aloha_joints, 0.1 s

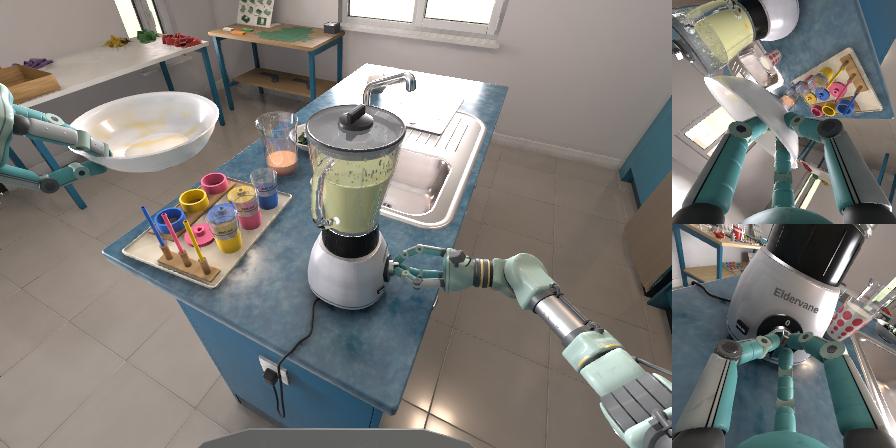R joints 33 35 -36 67 146 -71 25, 568 -145 81, 26 95 -20, 95 -29 -11, 9, tips 0 -14 146, 11 6 147, -8 7 145. L joints 76 74 -36 124 127 -98 47, 455 298 429, 60 -41 -69, -56 40 -72, 0, tips 0 7 146, 4 -6 145, -5 -5 146. Torso joints 504. Base. Head 0 43. Camera 109 1 644, 73 0 -68, 0 -100 0
[1.333, 1.283, -0.626, 2.167, 2.210, -1.703, 0.817, 0.00, 0.000, 0.007, 0.146, 0.004, -0.006, 0.145, -0.005, -0.005, 0.146, 0.583, 0.604, -0.630, 1.172, 2.548, -1.245, 0.433, 0.06, 0.000, -0.014, 0.146, 0.011, 0.006, 0.147, -0.008, 0.007, 0.145, 0.504, 0.000, 0.000, 0.000, 0.001, 0.750]

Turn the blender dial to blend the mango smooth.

[1.329, 1.287, -0.620, 2.169, 2.207, -1.694, 0.811, 0.37, -0.003, -0.031, 0.112, -0.026, 0.021, 0.110, 0.032, 0.023, 0.098, 0.600, 0.627, -0.695, 1.177, 2.590, -1.208, 0.811, 0.00, 0.000, -0.007, 0.142, -0.001, -0.001, 0.139, -0.001, 0.000, 0.140, 0.503, 0.000, 0.000, 0.000, 0.001, 0.750]
